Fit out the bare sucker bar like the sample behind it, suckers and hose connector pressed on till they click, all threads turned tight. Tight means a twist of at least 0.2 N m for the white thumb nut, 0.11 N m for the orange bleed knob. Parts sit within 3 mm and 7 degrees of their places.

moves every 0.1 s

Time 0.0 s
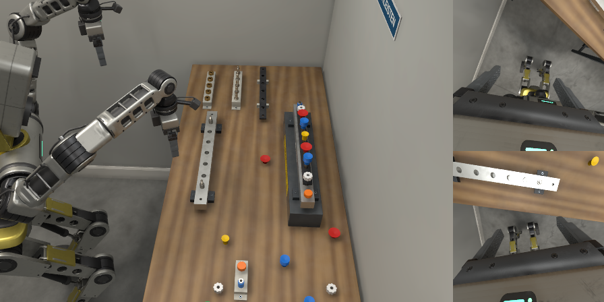C545 R454724481500600500529500404110e401688436 L393692553500600500529500404110e331671567

hold
R500498500 L500498500
R500493500e500493500 L500493500e500493500
R500486500e500485500 L500486500e500485500
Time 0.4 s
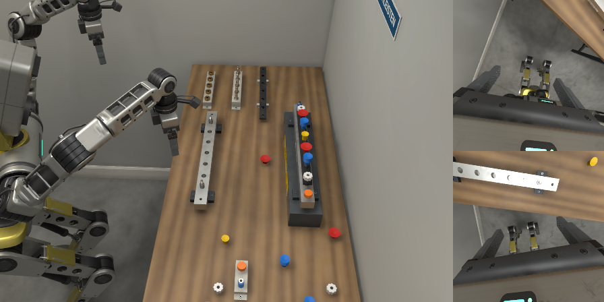C545 R454722481500600500529500404110e401687436 L393690553500600500529500404110e331671566

R500479500e500480500 L500479500e500480500
R500474500e500479502 L500474500e502478497
R500475500e500478502 L500475500e501477497
R500477500e500478501 L500477500e499477497
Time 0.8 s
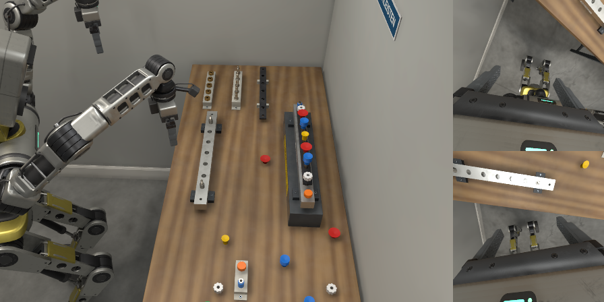C545 R454711481500600500529500404110e401678436 L393679553500600500529500404110e332661566

R500479500e500478500 L500479500e500478499
R500480501e500479500 L500479500e500479501
R500479500e500479500 L500479500e500479500
R500479500e500479500 L500480500e500479501
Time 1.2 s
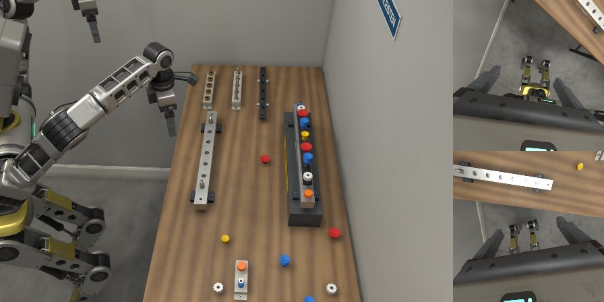C545 R454702481500600500529500404110e401669436 L393670553500600500529500404110e331652565

R500480500e500479500 L500480500e500480502
R500480500e500479500 L500480500e500480501
R500479500e500479500 L500479500e500479499
R500481500e500479498 L500481500e499480502
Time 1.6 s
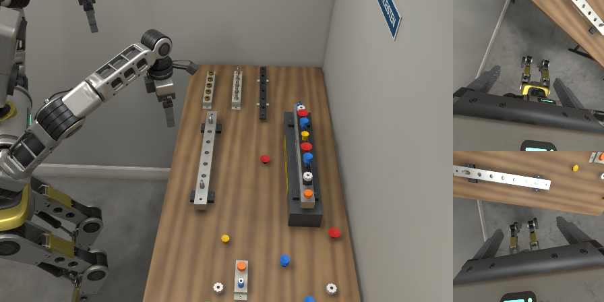C545 R454693481500600500529500404110e401660436 L393661553500600500529500404110e332643565

R500487500e501481497 L500487500e498482505
hold
hold
hold
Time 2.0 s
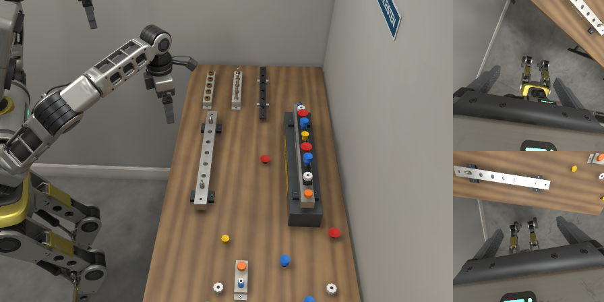C545 R454691481500600500529500404110e401655436 L393659553500600500529500404110e331638567

hold
hold
hold
B506500497
B516500493
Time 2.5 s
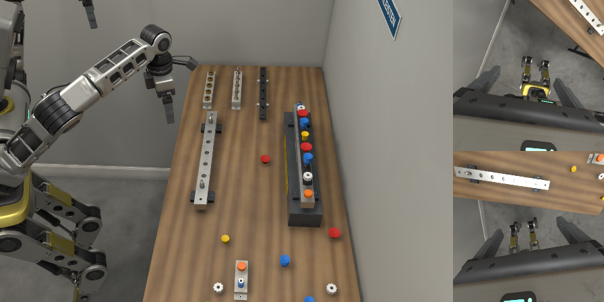C545 R454691481500600500529500404110e402655436 L394659553500600500529500404110e332639567

B528500488
B539499483
B549499479
B557499475
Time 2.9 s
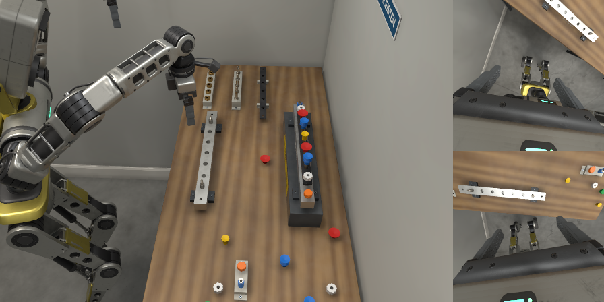C545 R471691478500600500524500403110e414655436 L415659553500600500524500403110e351639570

B562499473
B565498471
R500500499 B567498471
B566498471
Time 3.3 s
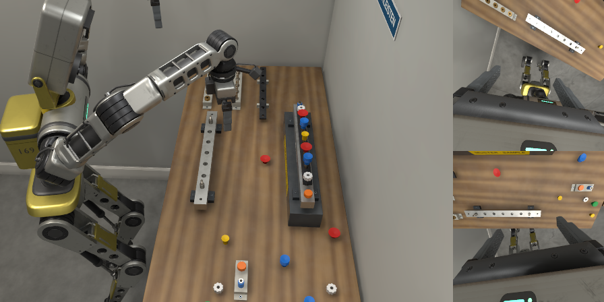C545 R498691472500600500515500401110e436655435 L448659552500600500515500401110e385639574

B563498472
B559498474
B552499477
B543499480
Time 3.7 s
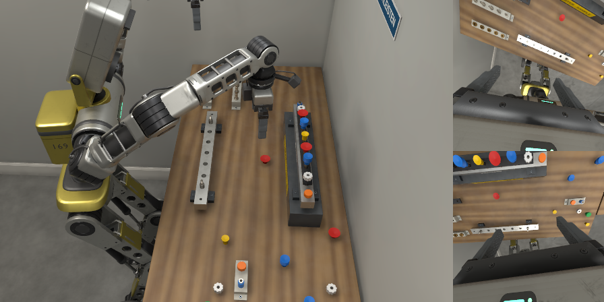C545 R520691465500600500508500400110e457655432 L477659548500600500508500400110e416639575

B533500485
R498499501 B523500490
B511500495
hold
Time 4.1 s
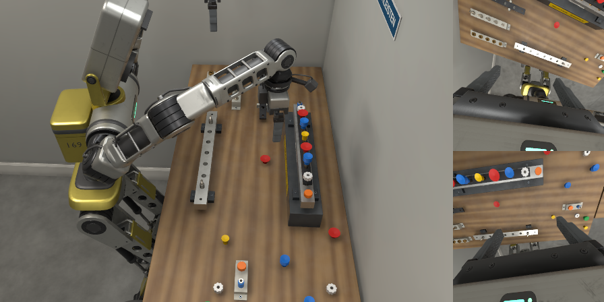C545 R528691463500600500505500400110e465655431 L487659547500600500505500400110e430639575

hold
hold
hold
hold
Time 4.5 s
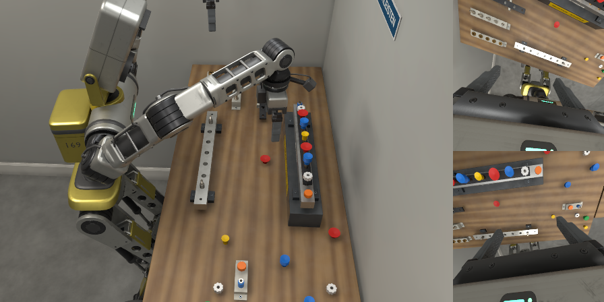C545 R527691463500600500505500400110e465655431 L486659547500600500505500400110e429639575

hold
hold
L501500500
L503502500500501499500
L506504501500502498500
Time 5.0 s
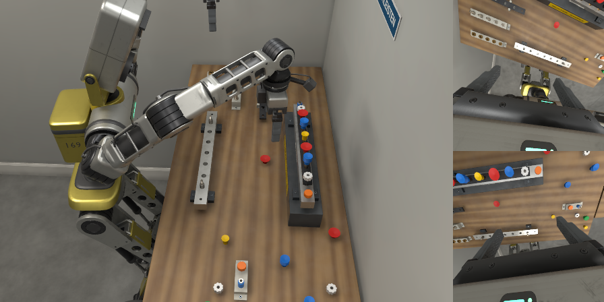C545 R527691463500600500505500400110e465655431 L486659547501600500505500400110e429639575

L510506502501504497500
L515509503501506496500
L519511502501507494500e508506509
L523513503501509492500e509508512
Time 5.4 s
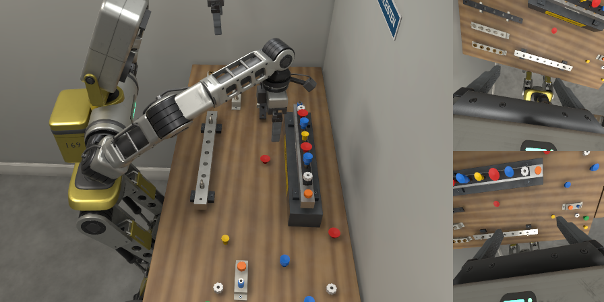C545 R527691463500600500505500400110e465655431 L492663547507600501497501400110e432640577

L526514503502511491500e509508512
L529515502502512489500e510509513
L533515501503514487500e511511514
L535515501503517485500e511513516
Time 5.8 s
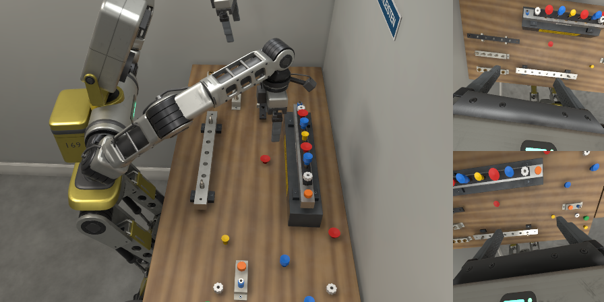C545 R527691463500600500505500400110e465655431 L504669548523597501479506402110e436644583

L538513500504519483500e511515517
L539510498504520481500e512516518
L540506496505522479500e512518519
L539502493506523476500e511520520
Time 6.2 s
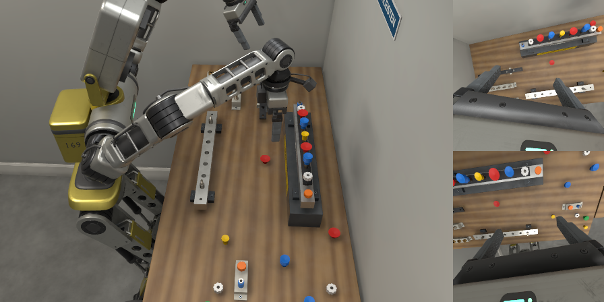C545 R527691463500600500505500400110e465655431 L521674547548588496455521413110e441651590

L538496491507524473500e510522521
L535489489509525470500e509524522
L530481487510526467500e507526522
L523473486511525465500e505528523
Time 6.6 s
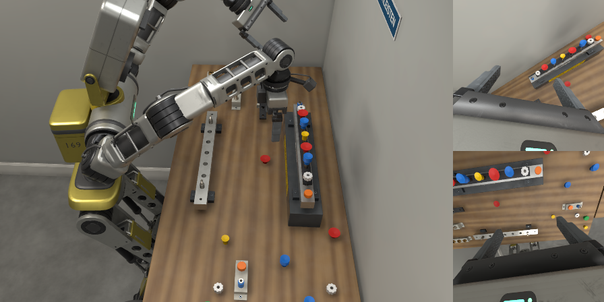C545 R527691463500600500505500400110e465655431 L536669542577561482443554438110e445661599

L516465487513524462500e504528522
L510460490514521459500e502528521
L507458494515517458500e500526518
L503459497516513458500e501524514
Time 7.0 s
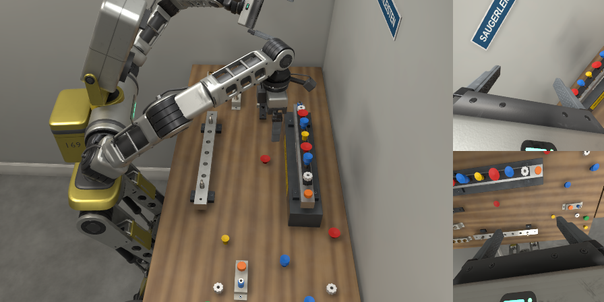C545 R527691463500600500505500400110e465655431 L541653538592516463471590468110e446673608

L498463497518511459500e500522512
L490468496521511459500e500522511
L482475494523510459500e499522511
L474484491524509459500
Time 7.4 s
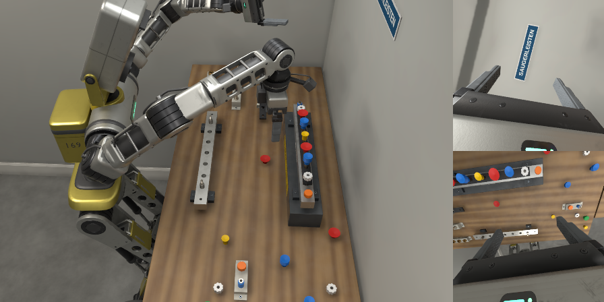C545 R527691463500600500505500400110e465655431 L537639536581475447528596497110e446682613

L468495488527509460500
L464507487529509461500
L462519485531509462500
L462531485532509464500e493520509
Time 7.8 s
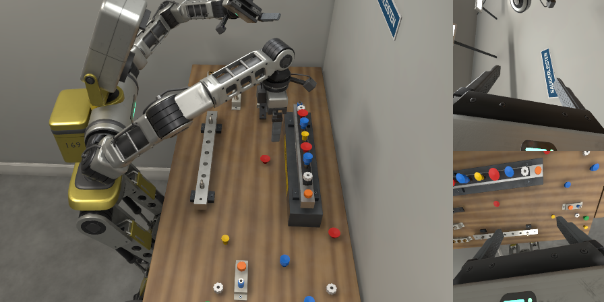C545 R527691463500600500505500400110e465655431 L522642531553462424577559524110e443690617

L464543487534509466500e493519508
L467554491535509468500e491517508
L470562496536510471500e490517508
L474569502536510474500e490516507
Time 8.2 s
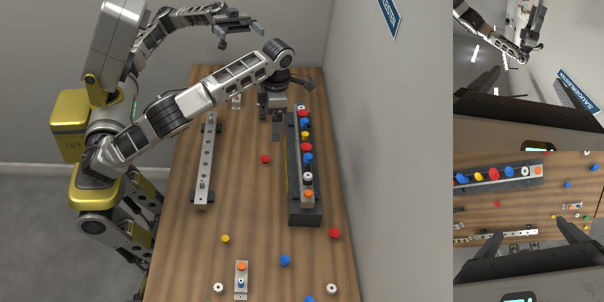C545 R527691463500600500505500400110e465655431 L508663527528487405596502528110e440698621

L479574509537510476500e490513506
L482575517537510479500e489512506
L485574525537510483500e489508505
L487573532536510487500e489508505
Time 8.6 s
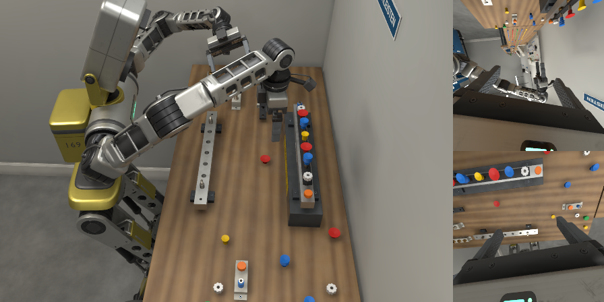C545 R527691463500600500505500400110e465655431 L500695534517532407592461504110e435703623

L488568538535510489500e489508505
L489562543534509492500e489507505
L489556546533508494500e490505504
L489549549532507497500e491504504
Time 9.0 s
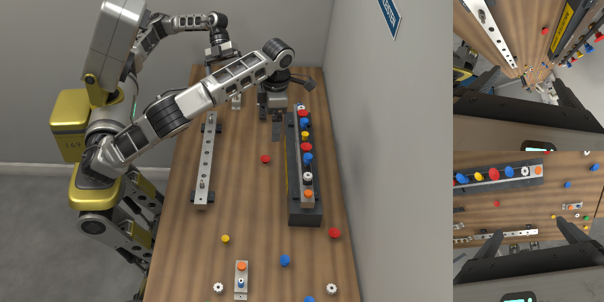C545 R527691463500600500505500400110e465655431 L495722552513571431584455470110e429706625

Re500500501 L489541550530506499500e492504502
L489533549527506501500e492504501
L488528546524505502500e492503501
L488522543522504503500e492502502
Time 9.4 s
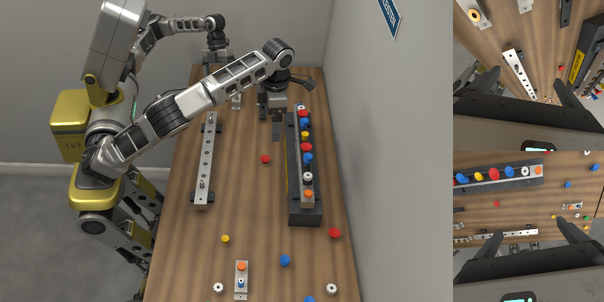C545 R527691463500600500505500400110e465655431 L490737573508593463581472448110e425708627

L489516540520503503500e494501501
L489512535518502503500e495503500
L490509530515502503500
L492506525512501503500
